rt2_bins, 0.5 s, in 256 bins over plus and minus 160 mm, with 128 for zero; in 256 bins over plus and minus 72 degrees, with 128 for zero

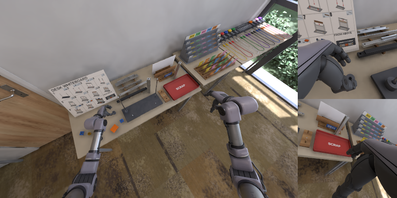R 500 -400 293, 0 0 -100, 100 0 0, 96, tips 15 -12 123, 26 105 124, 5 106 125, -16 106 122, -40 102 103. L 525 328 72, 27 -47 -84, -87 -49 0, 46, tips 15 -17 124, 23 -77 125, 5 -77 125, -11 -40 66, -27 -38 60. Base. Head 0 63. Camera 223 0 891, 45 0 -89, 0 -100 0

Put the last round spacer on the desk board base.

0 128 128 128 128 128 128 0 128 128 128 128 128 128 128 128 128 128 128 128 128 128 128 128 127 98 128 128 128 133 128 128 128 128 128 128 128 128 128 128 128 128 128 128 128 128 128 128 128 128
